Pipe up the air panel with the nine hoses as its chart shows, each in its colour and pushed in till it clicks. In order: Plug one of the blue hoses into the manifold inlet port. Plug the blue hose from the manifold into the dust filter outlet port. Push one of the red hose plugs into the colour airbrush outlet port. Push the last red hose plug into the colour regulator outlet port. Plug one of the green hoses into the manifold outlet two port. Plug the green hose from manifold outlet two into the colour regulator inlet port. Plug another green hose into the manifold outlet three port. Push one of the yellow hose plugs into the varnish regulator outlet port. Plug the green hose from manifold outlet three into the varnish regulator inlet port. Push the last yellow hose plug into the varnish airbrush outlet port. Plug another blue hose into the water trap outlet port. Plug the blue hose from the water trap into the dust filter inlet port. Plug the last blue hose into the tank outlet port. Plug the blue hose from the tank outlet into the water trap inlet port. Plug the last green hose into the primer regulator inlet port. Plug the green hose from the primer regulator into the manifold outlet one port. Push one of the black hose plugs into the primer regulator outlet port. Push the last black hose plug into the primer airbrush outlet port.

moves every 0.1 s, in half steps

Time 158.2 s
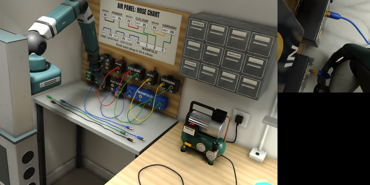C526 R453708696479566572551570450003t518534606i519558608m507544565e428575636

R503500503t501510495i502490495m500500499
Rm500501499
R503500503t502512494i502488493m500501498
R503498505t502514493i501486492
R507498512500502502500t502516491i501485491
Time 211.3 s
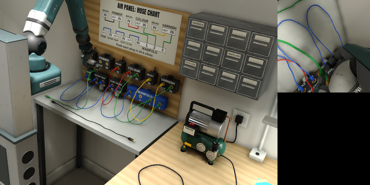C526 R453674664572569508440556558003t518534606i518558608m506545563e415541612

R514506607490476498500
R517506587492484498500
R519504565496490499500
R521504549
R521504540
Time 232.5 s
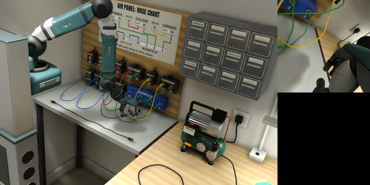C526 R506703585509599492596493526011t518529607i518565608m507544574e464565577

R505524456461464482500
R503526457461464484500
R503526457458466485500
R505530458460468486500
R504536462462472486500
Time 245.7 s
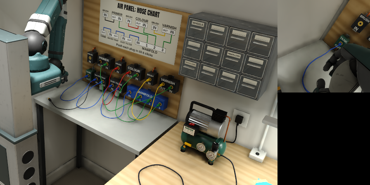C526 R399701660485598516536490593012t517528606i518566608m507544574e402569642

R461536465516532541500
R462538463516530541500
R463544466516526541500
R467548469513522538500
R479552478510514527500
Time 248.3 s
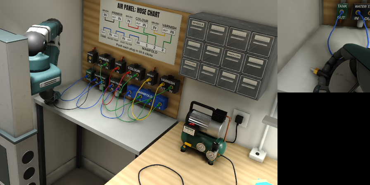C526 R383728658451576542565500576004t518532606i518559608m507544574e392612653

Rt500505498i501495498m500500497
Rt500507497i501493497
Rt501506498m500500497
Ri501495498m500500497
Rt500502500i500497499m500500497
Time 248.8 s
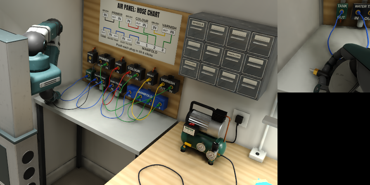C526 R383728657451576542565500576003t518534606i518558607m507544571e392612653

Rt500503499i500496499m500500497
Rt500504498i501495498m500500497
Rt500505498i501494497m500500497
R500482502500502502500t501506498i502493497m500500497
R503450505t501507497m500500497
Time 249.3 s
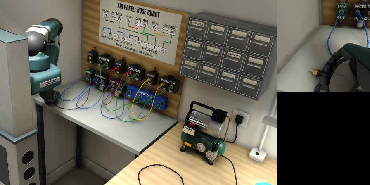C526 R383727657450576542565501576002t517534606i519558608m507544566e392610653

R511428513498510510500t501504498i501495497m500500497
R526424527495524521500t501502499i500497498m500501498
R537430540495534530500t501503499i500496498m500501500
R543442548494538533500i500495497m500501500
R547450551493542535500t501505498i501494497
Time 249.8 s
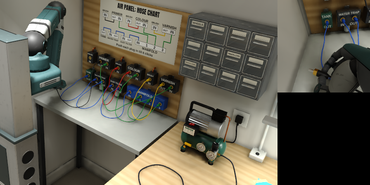C526 R390708666447567551579518558003t518534606i519558608m507545563e398586649

R549452552493542535500
R549452552493542535500t501506497i502493496
R549450552495542536500
R551450552495542534500t501507497i501492496
R552450555495544534500
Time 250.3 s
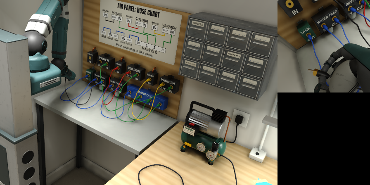C526 R403694681451552569584550522002t517534605i520558608m507545563e404566640

R550448554495544534500m500500499
R550448554495544534500
R550448556495544534500
R551448558496544532500
R550456556497538526500
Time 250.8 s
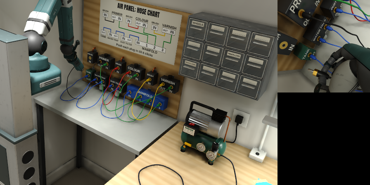C526 R417679698468542585565575487002t517534606i519557608m507545562e406553630

R544470553497528518500
R539484549499518510500
R534496546499510504500
R525502533500506502500
R513502514t501504499i500495497
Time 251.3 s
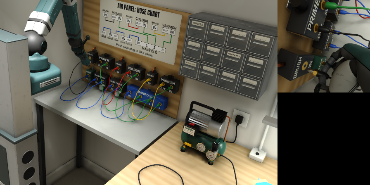C526 R427675711478540589554581477002t517534606i519557608m507545562e409554630

hold
Rt501503499i500496498m500500501
Rm500499502
hold
hold
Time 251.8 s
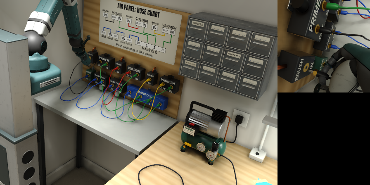C526 R427675711479540589554581477002t518534606i518557608m507544564e409554630

R502498500491498502500
R503498503481498501500
R505496503479496503500
R505498503481498503500
R507498506489498501500
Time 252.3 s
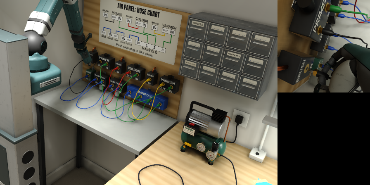C526 R428675711476552582553578466002t518534606i518557608m507544564e409553629

R506500508
R505500505
hold
hold
hold
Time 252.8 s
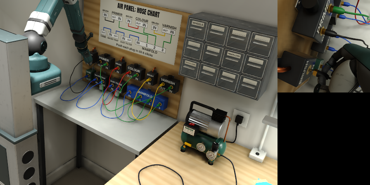C526 R429675712476553581553578466002t518534606i518557608m507544564e410554629

R501500502498502501500
R503498503495502503500t501506498i501494497m500500501
R501498502t501509496i502491495
R501500504t502511494i503489493m500501500
R501500504500502502500t502511495i502489494m500501498
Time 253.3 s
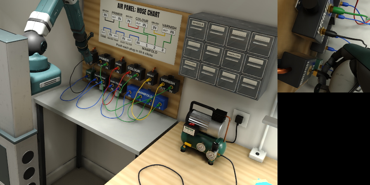C526 R429675712476554580552577463002t517535606i519557608m507544565e410554630

R502498507t502512494i501487492
R507496514495504503500t502514493i499485490
R512498519490510506500t503516491i503484489
R516500527490512508500t504518490i504482488
R515498529490510508500t505520488i504480485
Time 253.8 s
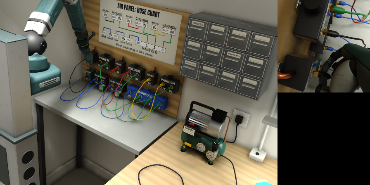C526 R430675714478558579547577457002t516535606i520558608m507545563e410556631

R512498524495506505500t506521487i504479484
Rt506521487i505479485
hold
R505500512500500500500
hold
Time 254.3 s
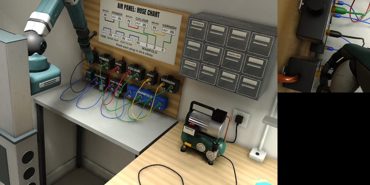C526 R431675716479560577543576452001t514536605i518558608m507545563e411557632

hold
hold
R501500504
R499500498t505516491i504483489
R497500497t501506497i501494497
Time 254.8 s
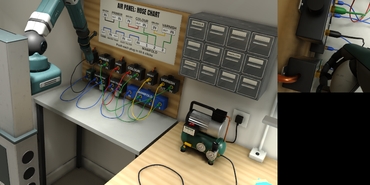C526 R431675716479560578543577452001t514535606i518557608m507545563e410556631

R499500498t500499500i500501500
Rt499497500i499503500
Rt499495500i499505499
Rt501494501i499507499m500499505
Rt503496500i500505499m500499506
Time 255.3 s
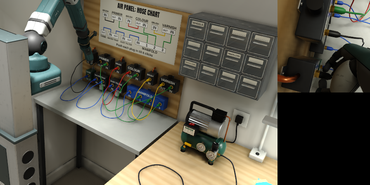C526 R431675716479560577543577452010t514529606i518564608m507544566e410556631

Rt504500500i500502500m500500506
Ri500499500m499500506
Rm499499505
hold
Rm500500502
hold
R501498496
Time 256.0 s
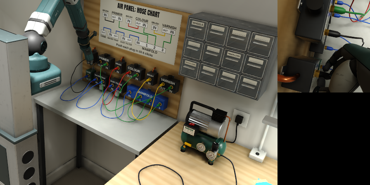C526 R431675716479560577543577452009t518530606i518564608m506543574e410556631

R503486480500502500500
R502474461t499493500i499506500
R484472442500500500500t498485502i498515501
R461478434500496500500
R436492434500490500500t499491502
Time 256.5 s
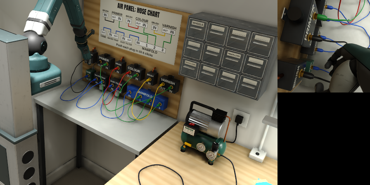C526 R427670704479560578543577453027t516518608i516577609m506544574e408548624

R420504440498486500500
R412512449498484500500
R414516455500484500500
R430514466500486500500
R450508477500490500500
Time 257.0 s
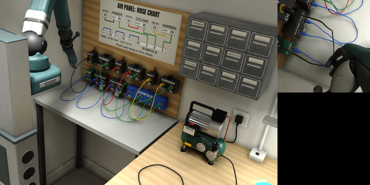C526 R406673690469560574549577459032t516515609i516579609m506544574e399543619

R472504489500494500500
hold
hold
hold
hold
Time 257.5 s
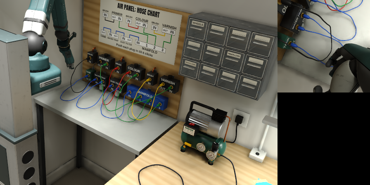C526 R403673689467560573550577460032t516515609i516579609m506544574e398542619

hold
hold
hold
hold
hold
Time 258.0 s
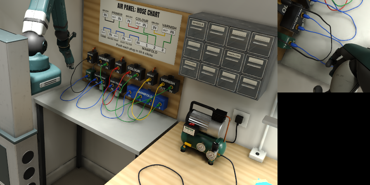C526 R403673689467560573550577460032t516515609i516579609m506544574e398542619

done
